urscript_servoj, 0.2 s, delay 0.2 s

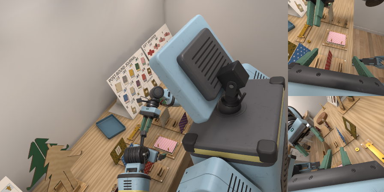R joints 46 32 -27 98 91 -80 -30, 467 -120 133, -2 83 -55, 88 -25 -41, 26. L joints 52 27 -51 120 -114 74 -23, 367 -15 130, 0 -70 -72, -100 0 1, 110. Torso joints 472. Base. Camera 21 598 1056, 40 -66 -64, -89 -46 -7
servoj([0.8079, 0.5622, -0.4658, 1.7146, 1.5880, -1.3878, -0.5152]) # right
rq_move(195) # right
servoj([0.9123, 0.4750, -0.8923, 2.0880, -1.9922, 1.2875, -0.3976]) # left
rq_move(0) # left
set_torso([0.472])
set_base([0.000, 0.000, 0.0000])

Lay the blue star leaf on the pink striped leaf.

servoj([1.0585, 0.4111, -0.6480, 1.4243, 1.4782, -1.5202, -0.8360]) # right
servoj([0.9119, 0.4750, -0.8921, 2.0889, -1.9922, 1.2873, -0.3973]) # left
set_base([0.000, 0.000, 0.0003])
